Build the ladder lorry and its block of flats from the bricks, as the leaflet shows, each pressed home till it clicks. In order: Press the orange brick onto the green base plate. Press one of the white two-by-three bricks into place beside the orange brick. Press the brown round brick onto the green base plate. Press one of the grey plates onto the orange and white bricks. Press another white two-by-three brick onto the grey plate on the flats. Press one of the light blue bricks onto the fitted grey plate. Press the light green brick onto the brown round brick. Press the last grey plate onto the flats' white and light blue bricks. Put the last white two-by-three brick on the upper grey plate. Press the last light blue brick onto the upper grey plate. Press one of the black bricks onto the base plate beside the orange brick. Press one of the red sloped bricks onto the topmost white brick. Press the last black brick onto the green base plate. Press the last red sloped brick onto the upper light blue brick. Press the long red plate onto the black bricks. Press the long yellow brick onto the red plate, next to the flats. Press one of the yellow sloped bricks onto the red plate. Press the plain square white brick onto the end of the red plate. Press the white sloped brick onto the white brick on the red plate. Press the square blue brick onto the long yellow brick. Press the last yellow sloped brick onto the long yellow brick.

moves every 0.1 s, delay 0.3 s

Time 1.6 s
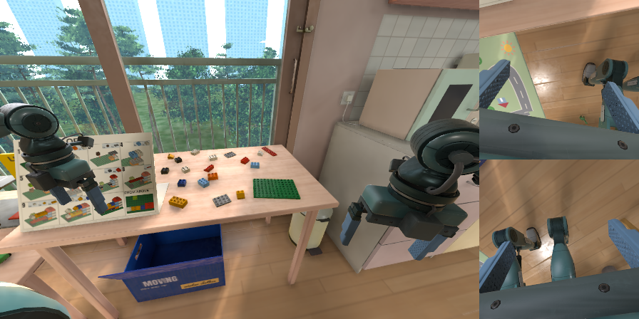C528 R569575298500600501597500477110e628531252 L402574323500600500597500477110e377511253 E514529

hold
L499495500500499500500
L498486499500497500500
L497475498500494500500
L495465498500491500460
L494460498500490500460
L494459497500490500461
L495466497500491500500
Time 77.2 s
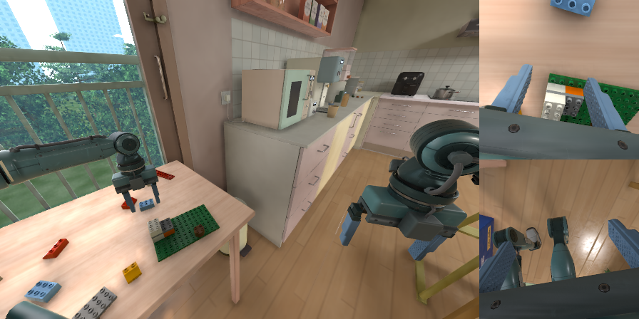C528 R569575298500600501597500477110e628531252 L421598349506599490583501556062e383536288 E514529

L489512515504501503500
L494510508
L497507503
hold
L500501500
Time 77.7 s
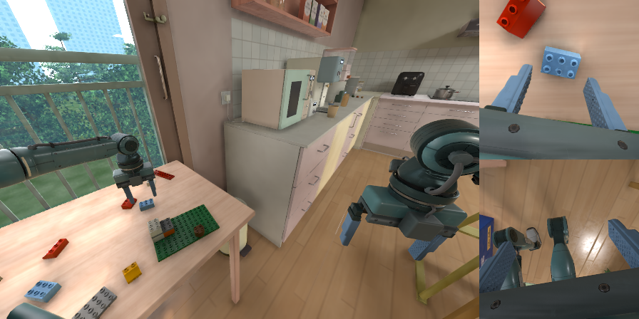C528 R569575298500600501597500477110e628531252 L411604362500600499584501554062e386536293 E514529

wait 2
L501504500
L501509501
L501513501
L500515500
L500514500
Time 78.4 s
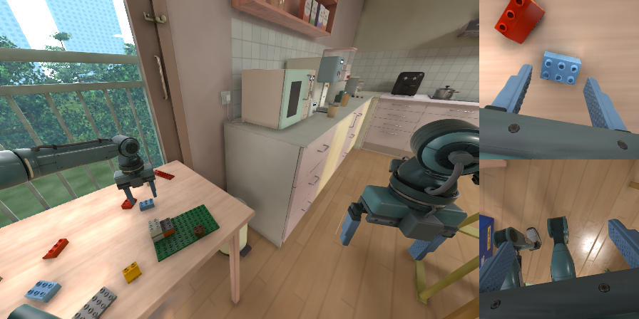C528 R569575298500600501597500477110e628531252 L411606362500600499584500554062e387537294 E514529

L500511500
L501507500
L500505500
L500502500
hold
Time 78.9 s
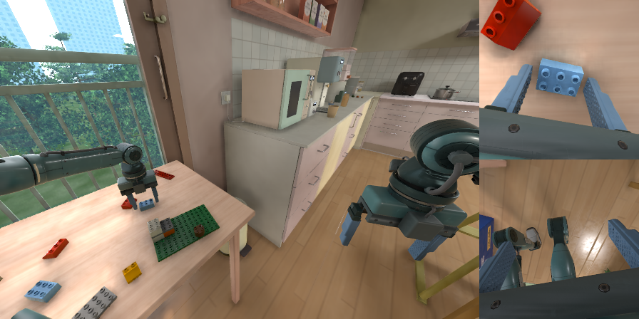C528 R569575298500600501597500477110e628531252 L411612362500600499584501554062e387539295 E514529

L500500500500500500460
L500500500500499500460
L500500500500499500460
L500500500500500500460
L500500500500500500490
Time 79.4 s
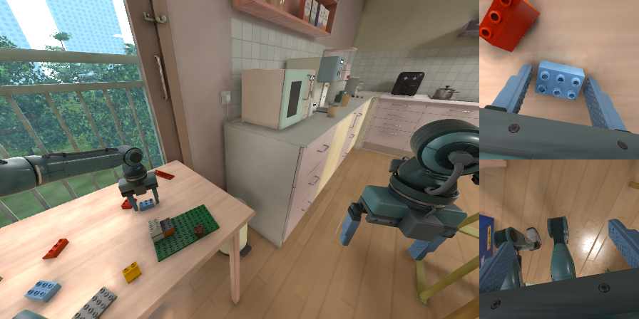C528 R569575298500600501597500477110e628531252 L411613362500600499584501554061e387539295 E514529

L500500500500500500490
L500500500500500500490
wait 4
L500490500
L501480499500501500500
L506473496500508500500
L511473491500516500500
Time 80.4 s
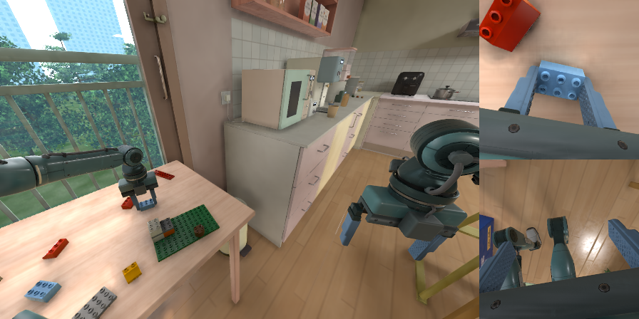C528 R569575298500600501597500477110e628531252 L411613362500600499584501555047e387538294 E514529

L518478485500525500500
L523486480500532500500e495496493
L526491479499535500500e497495495
L526493479499536500500e497496495
L526496478499536500500
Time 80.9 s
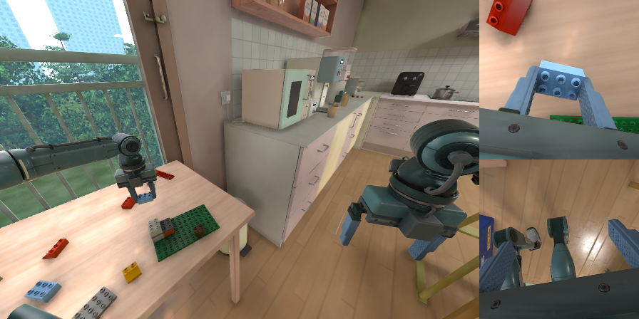C528 R569575298500600501597500477110e628531252 L416601358500600500595500530047e384536291 E514529

L527497478500536500500
L526498479500535500500
L525499479499535500500
L524500480499533499500
L522502482500529499500
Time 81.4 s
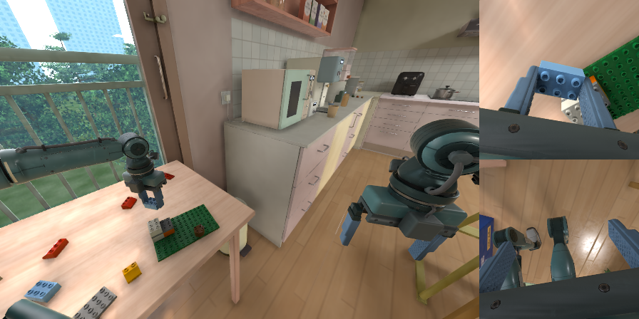C528 R569575298500600501597500477110e628531252 L430598346500600500594501466047e384535289 E514529

L517504486500523500500e503496503
L513506489500518500500
L509507493500511500500
L504507496499506500500
L502506499
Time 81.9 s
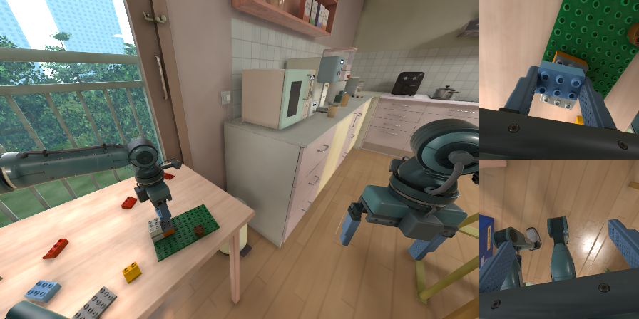C528 R569575298500600501597500477110e628531252 L440598338500600500567500426047e384535290 E514529

L501505500
L500504500
L500503500
hold
hold
